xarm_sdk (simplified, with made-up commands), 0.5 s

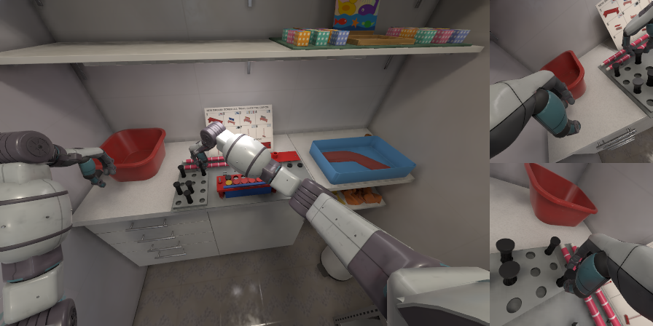R 775 127 968, -1 0 -100, 75 66 -1, 22, tips 21 35 153, 30 80 155, 5 73 154. L 616 459 1092, -1 0 -100, -100 1 1, 43, tips 21 -26 153, 30 -89 155, 6 -90 154. Base. Head -8 42. Camera 117 -11 1551, 74 -10 -67, -14 -99 0
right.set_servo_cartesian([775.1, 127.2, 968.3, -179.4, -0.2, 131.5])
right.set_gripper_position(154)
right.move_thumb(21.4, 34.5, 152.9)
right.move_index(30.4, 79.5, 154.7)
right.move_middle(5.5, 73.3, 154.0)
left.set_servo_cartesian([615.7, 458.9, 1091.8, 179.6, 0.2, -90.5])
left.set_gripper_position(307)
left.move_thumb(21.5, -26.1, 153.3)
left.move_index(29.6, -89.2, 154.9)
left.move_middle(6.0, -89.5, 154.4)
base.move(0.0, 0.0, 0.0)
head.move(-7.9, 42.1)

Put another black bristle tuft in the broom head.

right.set_servo_cartesian([775.3, 127.3, 1037.2, -179.4, -0.2, 131.5])
right.set_gripper_position(50)
right.move_thumb(22.3, 43.6, 150.7)
right.move_index(29.9, 72.5, 152.3)
right.move_middle(5.6, 70.9, 153.2)
left.set_servo_cartesian([615.6, 458.9, 1091.5, 179.6, 0.2, -90.5])
left.set_gripper_position(306)
left.move_thumb(21.6, -26.0, 153.3)
left.move_index(29.6, -89.4, 155.0)
left.move_middle(6.0, -89.5, 154.5)
base.move(-0.1, 0.0, 0.0)
